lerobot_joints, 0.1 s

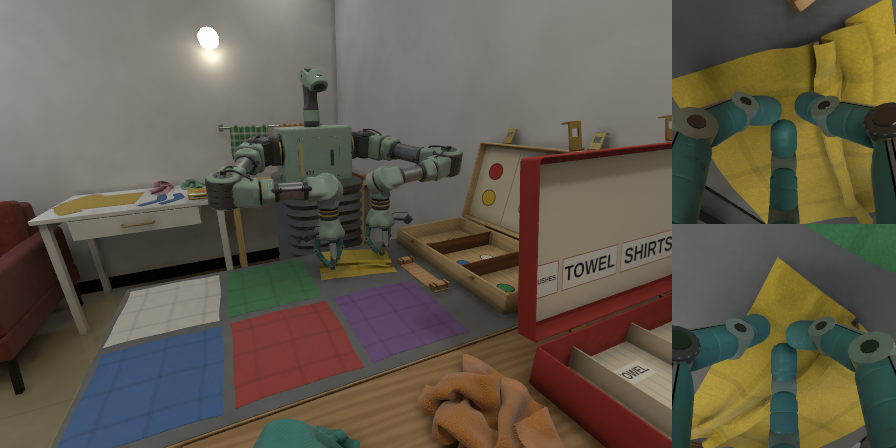R joints 80 27 -92 113 -134 106 59, 428 -83 43, 0 0 -100, -99 12 0, 10, tips 0 -19 145, 9 5 145, -9 5 145. L joints 83 31 -96 120 -132 102 51, 403 103 41, 0 0 -100, 99 -12 0, 10, tips 0 17 145, 9 -5 145, -9 -6 145. Torso joints 290. Base. Camera 1243 -359 484, -88 32 -34, 35 93 -3
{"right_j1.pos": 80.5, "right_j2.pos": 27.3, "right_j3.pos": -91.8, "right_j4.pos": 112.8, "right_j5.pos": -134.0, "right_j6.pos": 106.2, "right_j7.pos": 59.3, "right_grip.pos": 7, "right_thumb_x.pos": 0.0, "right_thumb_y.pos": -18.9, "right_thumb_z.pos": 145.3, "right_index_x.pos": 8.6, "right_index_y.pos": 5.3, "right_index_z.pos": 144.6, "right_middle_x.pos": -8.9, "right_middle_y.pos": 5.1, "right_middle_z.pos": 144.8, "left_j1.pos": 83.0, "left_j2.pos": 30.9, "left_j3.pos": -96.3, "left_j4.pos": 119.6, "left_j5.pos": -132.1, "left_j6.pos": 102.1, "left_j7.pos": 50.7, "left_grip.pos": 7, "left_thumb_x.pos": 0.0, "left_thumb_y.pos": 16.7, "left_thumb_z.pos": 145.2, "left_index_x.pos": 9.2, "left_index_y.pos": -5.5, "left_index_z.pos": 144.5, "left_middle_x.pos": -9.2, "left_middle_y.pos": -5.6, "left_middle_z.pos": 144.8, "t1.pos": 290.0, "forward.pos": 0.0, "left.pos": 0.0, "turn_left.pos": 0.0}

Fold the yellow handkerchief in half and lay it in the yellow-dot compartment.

{"right_j1.pos": 80.5, "right_j2.pos": 27.3, "right_j3.pos": -91.8, "right_j4.pos": 112.7, "right_j5.pos": -134.1, "right_j6.pos": 106.2, "right_j7.pos": 59.3, "right_grip.pos": 0, "right_thumb_x.pos": 0.0, "right_thumb_y.pos": -8.9, "right_thumb_z.pos": 142.3, "right_index_x.pos": 1.6, "right_index_y.pos": 0.3, "right_index_z.pos": 139.6, "right_middle_x.pos": -1.9, "right_middle_y.pos": 1.1, "right_middle_z.pos": 139.8, "left_j1.pos": 83.1, "left_j2.pos": 30.9, "left_j3.pos": -96.3, "left_j4.pos": 119.5, "left_j5.pos": -132.1, "left_j6.pos": 102.0, "left_j7.pos": 50.6, "left_grip.pos": 10, "left_thumb_x.pos": 0.0, "left_thumb_y.pos": 14.7, "left_thumb_z.pos": 146.4, "left_index_x.pos": 13.2, "left_index_y.pos": -7.9, "left_index_z.pos": 146.1, "left_middle_x.pos": -12.7, "left_middle_y.pos": -7.2, "left_middle_z.pos": 146.5, "t1.pos": 290.0, "forward.pos": 0.1, "left.pos": 0.0, "turn_left.pos": 0.0}
